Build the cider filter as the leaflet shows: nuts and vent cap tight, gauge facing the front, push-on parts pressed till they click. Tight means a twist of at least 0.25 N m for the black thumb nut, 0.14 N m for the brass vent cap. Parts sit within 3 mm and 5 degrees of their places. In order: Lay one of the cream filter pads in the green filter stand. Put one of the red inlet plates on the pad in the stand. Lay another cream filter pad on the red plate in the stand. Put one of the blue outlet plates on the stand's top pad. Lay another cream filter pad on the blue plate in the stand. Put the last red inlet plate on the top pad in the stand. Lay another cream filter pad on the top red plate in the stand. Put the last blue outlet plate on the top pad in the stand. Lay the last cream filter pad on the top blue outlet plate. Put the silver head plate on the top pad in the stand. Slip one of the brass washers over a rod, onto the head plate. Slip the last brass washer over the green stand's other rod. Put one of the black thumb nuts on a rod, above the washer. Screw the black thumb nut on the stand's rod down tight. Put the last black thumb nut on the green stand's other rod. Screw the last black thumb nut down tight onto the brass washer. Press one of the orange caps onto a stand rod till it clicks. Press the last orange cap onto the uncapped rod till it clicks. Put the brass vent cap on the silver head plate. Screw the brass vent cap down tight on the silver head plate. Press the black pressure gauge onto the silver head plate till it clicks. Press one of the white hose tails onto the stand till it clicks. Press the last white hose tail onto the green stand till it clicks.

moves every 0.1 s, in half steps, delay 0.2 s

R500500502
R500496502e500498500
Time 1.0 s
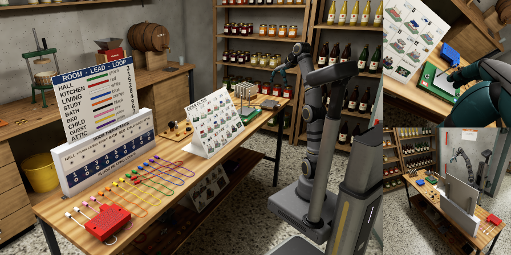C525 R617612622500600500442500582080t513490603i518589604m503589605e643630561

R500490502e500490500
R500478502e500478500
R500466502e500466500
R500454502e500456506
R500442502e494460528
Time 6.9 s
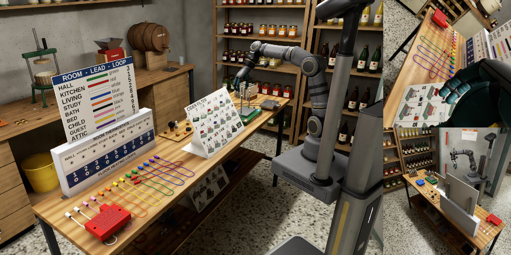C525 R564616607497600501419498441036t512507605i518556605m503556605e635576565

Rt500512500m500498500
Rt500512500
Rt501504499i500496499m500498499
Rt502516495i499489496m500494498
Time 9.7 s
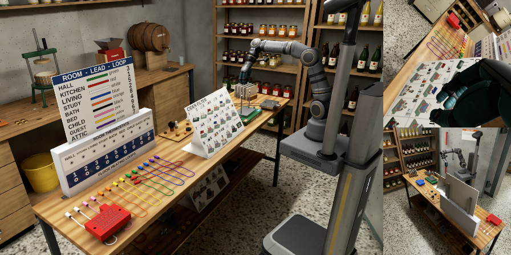C525 R578617650497600500429498429011t513527604i518551605m503551605e654577618

B538431522
B538431522
B538431521
B537433520
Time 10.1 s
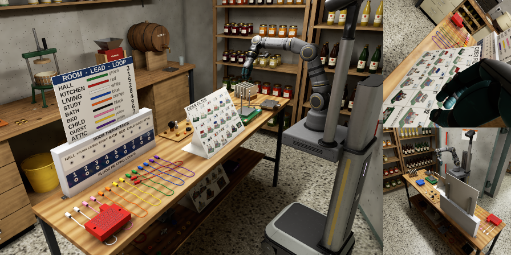C525 R584617670497600500433498426011t513527604i518551605m503551605e660577640

B536435520
B535437520
B533439519
B531442518
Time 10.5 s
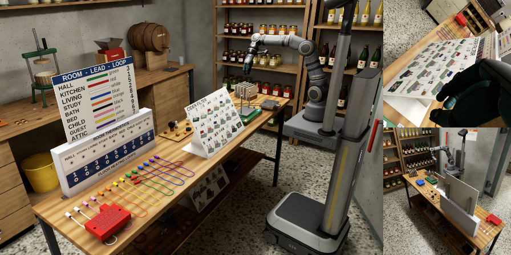C525 R589617697497600500438498422011t513527604i518551605m503551605e668577674

B529446517
B527451515
B524456513
B521461512
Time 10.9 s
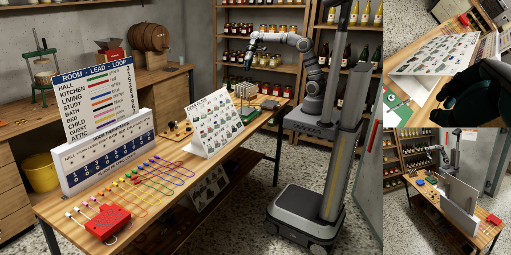C525 R592617716497600500442498419011t513527604i518551605m503551605e672577698

B518467511
B514473509
B511479506
B508485504
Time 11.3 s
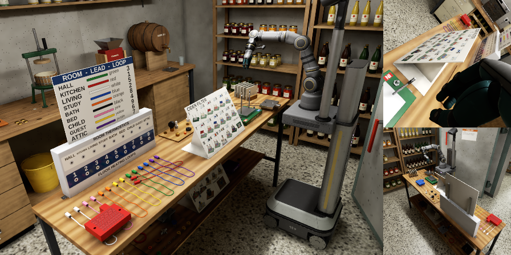C525 R593617729497600500444498417011t513527604i518551605m503551605e674577712

B505491503
hold
hold
hold
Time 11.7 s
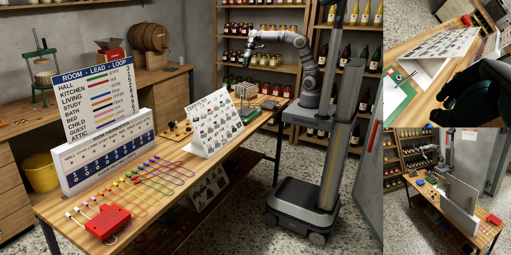C525 R594617732497600500445498416011t513527604i518551605m503551605e674577717

hold
hold
R502504512498504500500
R502510526496512500500
R503516554492530500500
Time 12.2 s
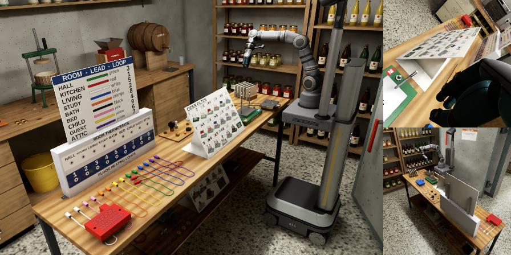C525 R594617732497600500445498416011t513527604i518551605m503551605e674577717

R505522580490546498500
R507528604486562498500
R509536622482574498500
R509546636482580498500
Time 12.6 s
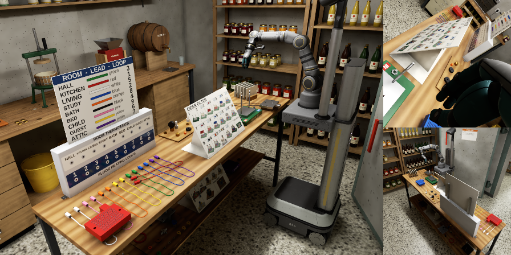C525 R594620741497600496431495428011t513527604i518551605m503551605e675578719

R510552644482580498500
R508560648482578498500
R510566650482576498500
R508572648484576500500
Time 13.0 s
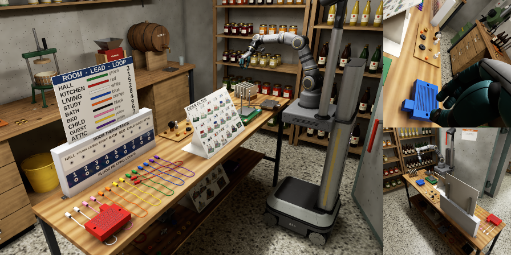C525 R595627763495599487406491467011t513527604i518551605m503551605e675581726

R510576646484574500500
R508580642484576500500
R509584636482576498500
R509588630482580498500
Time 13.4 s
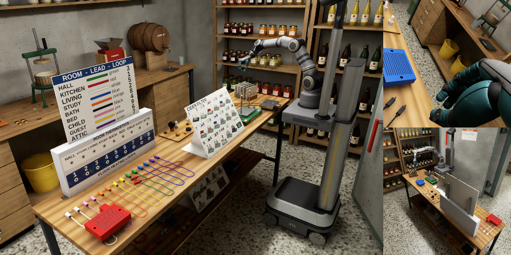C525 R596639788489597480401491511011t513527604i518551605m503551605e672588736

R509590620484580498500
R507588604486574498500
R503582586488562498500
R501566562492544500500
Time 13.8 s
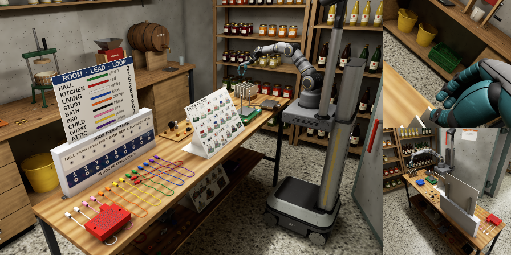C525 R597654810480595476416496555011t513527604i518551605m503551605e668598743

R500548542496528500500
R500526520
hold
R500502502
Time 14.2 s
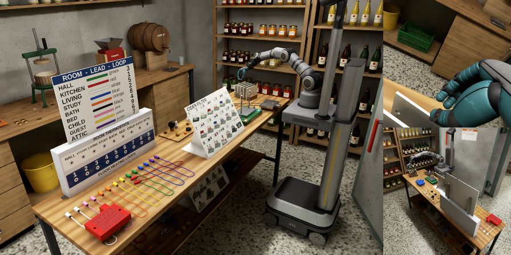C525 R597665820475594477433500574011t513527604i518551605m503551605e665605747

hold
hold
R500510500
R502522498
R502540498
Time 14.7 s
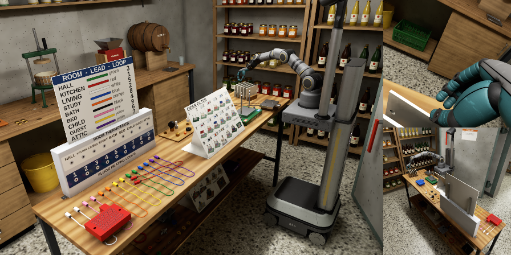C525 R597666821475594477433500575011t513527604i518551605m503551605e665605747

R502548498
R502544500
R502530500
R500516500
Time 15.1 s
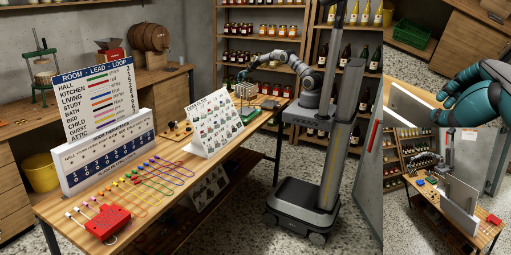C525 R598671821475594477433500575011t513527604i518551605m503551605e665606748

hold
R500502500
hold
hold
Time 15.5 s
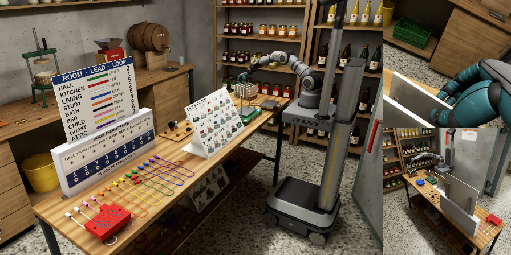C525 R598676821475594477433500575011t513527604i518551605m503551605e665608749

hold
hold
R500500498
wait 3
Rt500502500i500498500m500497500
Rt500504500i500496500m500495500
Rt500504500m500495500
Rt500504500i500496500m500495500
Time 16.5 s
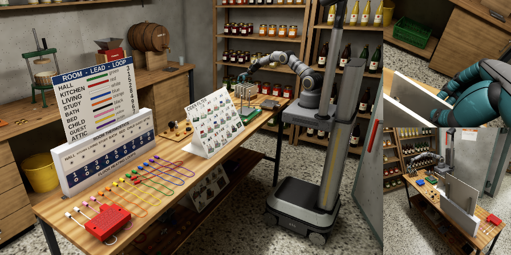C525 R598676820475594477433500575009t513528604i518550605m503550605e665608748

Rt500504500i500496500m500495500
Rt500501500i500496500m500499500
R500498500i500496500m500498499
R500492500t501512496i500494498m500495498
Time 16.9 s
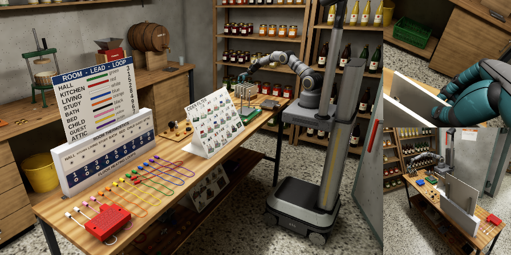C525 R598676820475594477433500575002t513531605i518546605m503545606e665608748

R500482500t502523490i499488494m501492496
R492454498t504530484i498484490m501490494
R482428496502498498500t504528485m501490494
R462404490506490494500i498483491m501489494
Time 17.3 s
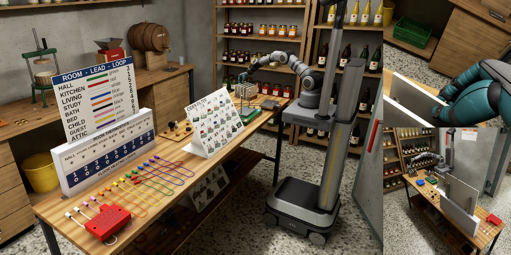C525 R598674820475594477433500575000t513533604i518544605m503544606e665607748

R448398481514480486500t503527486
R436406469524464478500
R436420459534452470500
R443436449540442464500
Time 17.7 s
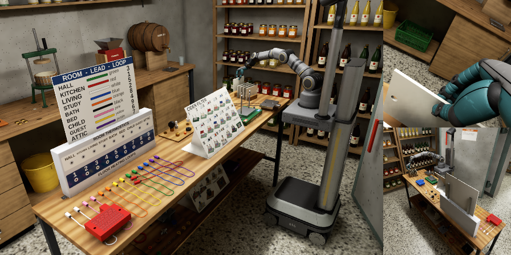C525 R592659819480596480428500570000t514534604i518544605m508544605e661605745

R449444439542436460500
R455450428542434458500t503527486m497488493
R461454416544434458500
R467458406544436460500
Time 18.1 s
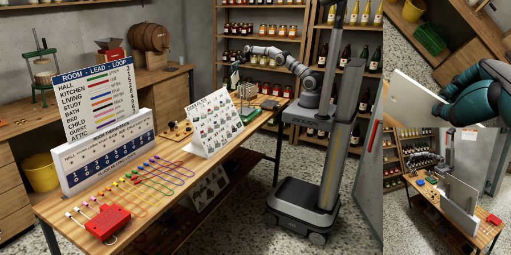C525 R583648810504600501409503542000t514534604i518544605m507544605e654607740

R475462394544436460500m502490495
R483466382544436460500
R491472374544434458500
R501480364542434458500
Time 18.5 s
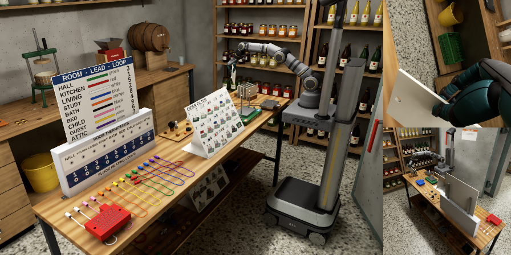C525 R578641795520592532402519508000t513534604i518545605m504544605e652595726

R508486358542436458500m498489494
R518492350542436458500
R524498346544436458500
R532504342544436458500
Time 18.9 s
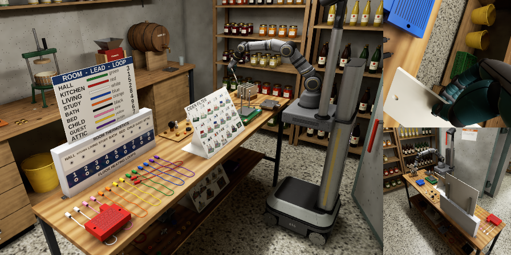C525 R578637773522574563412543480000t514534604i518544605m507544605e658583710

R538512340542436458500m497488493
R544518342542436458500
R550524347542436458500
R552528355544436458500
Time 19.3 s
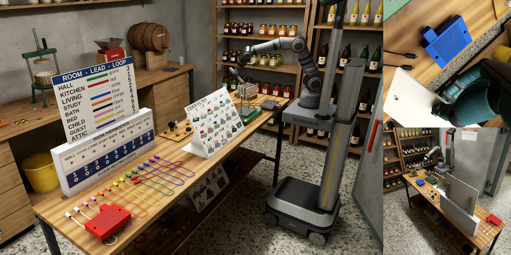C525 R583637747507550586436569465000t514534604i518545605m506544605e670575698

R551532363544436460500m499490494
R551536377544436460500
R549540391542438460500
R543544410540440460500m503492496
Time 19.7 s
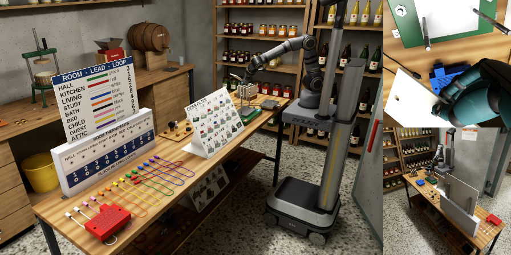C525 R591641722481527594469589468000t514534604i518545605m502543605e678573694

R537546428538446464500
R527542452530458472500
R518532470520470480500
R508518486m501490494
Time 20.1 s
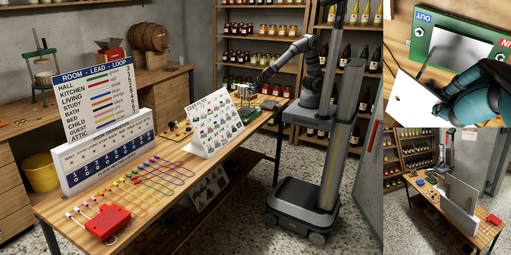C525 R598648707452512587498599486000t514534604i518545605m503543605e679573691

hold
hold
hold
hold
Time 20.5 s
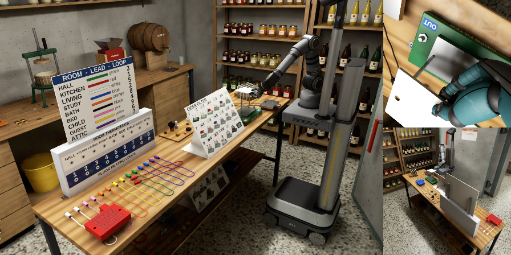C525 R599651704445509583505600492000t514534604i518545605m502543605e678573690

hold
hold
R500500506
hold
Rt502527486i498481490m502491495
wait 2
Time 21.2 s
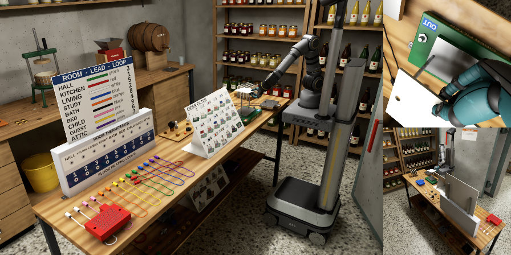C525 R599651704445510583505600492000t514534604i518545605m502543605e678573690

R500502502504500496500
R500504502508500492500
R500510502514500486500
R500516504514498484500
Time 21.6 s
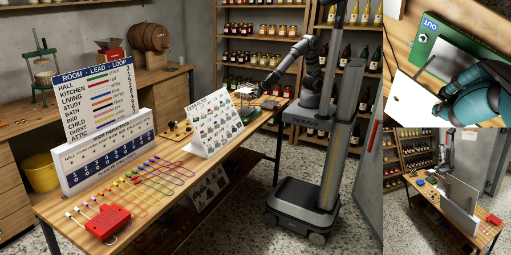C525 R599651704445509583506600493000t514534604i519545605m503544605e677573690

R502520504512500486500
R500520504508500490500e482508484
R500514502
R500510502
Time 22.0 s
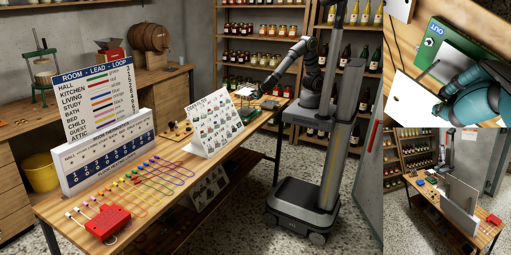C525 R599654704446507584515599501000t514534604i519545605m503544605e673575688

hold
hold
hold
R500508502498500498500
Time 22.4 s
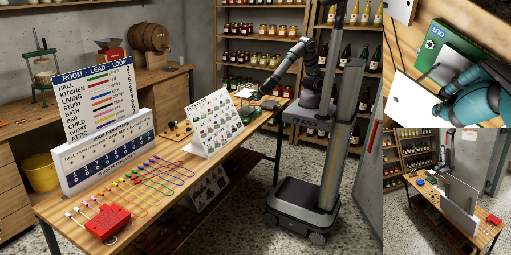C525 R599656704446507584516599502000t514534604i519545605m503544605e672575686

R500520502494500496500t501526486
R500544504488500492500
R500564504482500486500
R500580504478500482500
R498586504476500482500
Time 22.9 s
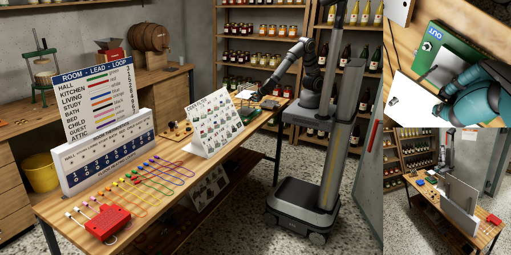C525 R599660705446512583519598498000t513534604i519544605m503544605e669577686

R498582504478500484500
R498570504480498486500
R500548504486498490500
R500528504
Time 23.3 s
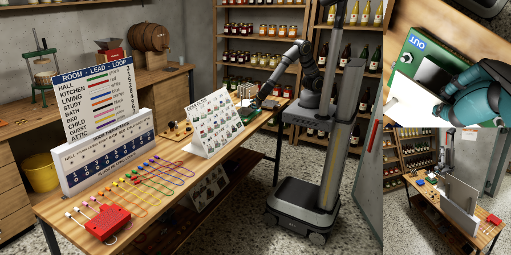C525 R599675705448527581529595486000t513534604i519544605m503544605e662580685

R500514502496500496500
hold
hold
hold
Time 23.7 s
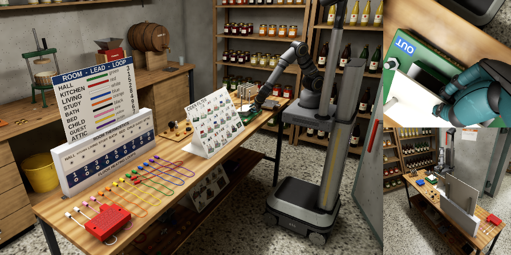C525 R599681705449533579533593482000t513534604i519544605m503544605e660581686

Rt501520491i498486493m501492496
R502500502t500507498i499495498m501497499
R504498500t500499500i501500500m500501500
R510494496t500499500i501501500m500501500
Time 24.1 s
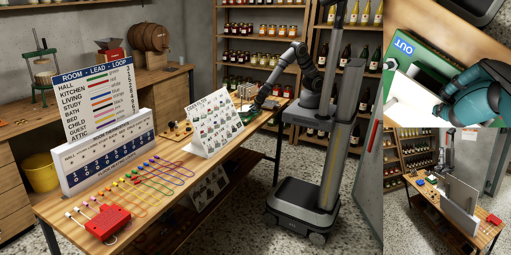C525 R599681705449534579533592482000t513534604i517545605m503544606e660581686

R522488486t500499500i501502500m500502500
R532484478t500499500i500502500m500502500
R534484476t500499499
R526486482
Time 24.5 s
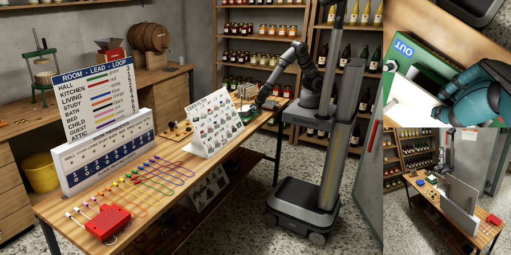C525 R601680703449534579533593482003t513531604i519547605m503546606e662580686

R516492492t500500499m500502500
Rt500500501
R502498500t500500501i499500500
hold
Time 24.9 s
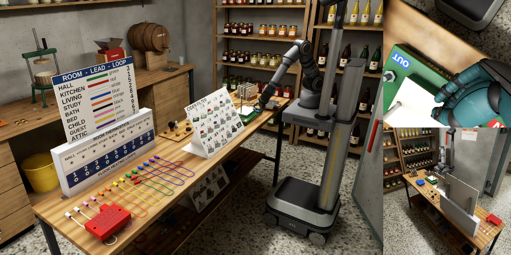C525 R605678700449534579533593482005t513531603i519548605m503548606e665579686

Ri499501500m501500499
Rt500498500i500503500m501502499
R502496502494500496500t500492500i500508500m500508500
R502490498486498490500t500487500i500513500m500513500
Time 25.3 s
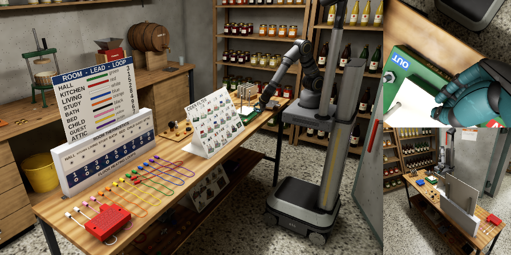C525 R605678700449534579533593482006t513530604i518549605m504549605e665579686

R502482494472496480500t500483500i500517500m500517500
R504472488460494472500t500481500i500518500m500518500
R504466480448492461500t500481500i500518500m500518500
R504460472440492455500t500481500i500518500m500518500
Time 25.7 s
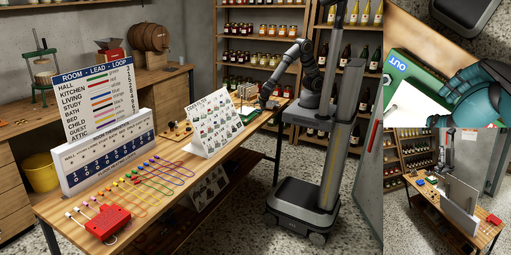C525 R606676699452548573543586471040t513514605i518566606m503566605e668577689

R504462466435490451500t500481498i500515499m500518499
R504464462431490451500t500482495i500517495m500518496
R504468462431490451500t500482493i500518492m500518493
R504474462433490451500t501483491i500517490m500516491
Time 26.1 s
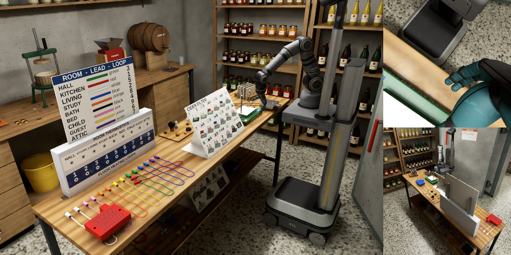C525 R607671692467581548564557449080t513491603i518587604m503589604e668576695

R506480466436490453500t500489493
R506488472444492459500t499494495
R506494478456494470500t500498498
R504498486472496480500
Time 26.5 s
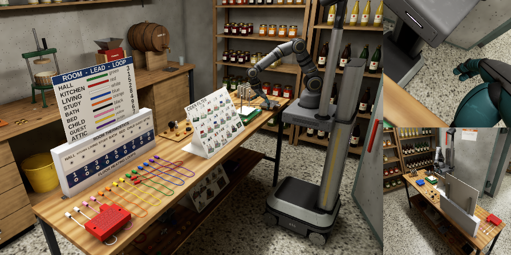C525 R609667685490599513578516439080t513475595i518603595m503604596e660580700

R504498492484498488500
hold
hold
hold
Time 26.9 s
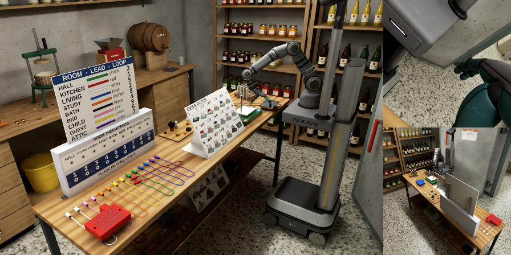C525 R610667682500600500580500439080t513474594i518604595m503605596e656583702

hold
B500501500
B500504500
B500508500
B500513500
B500517500
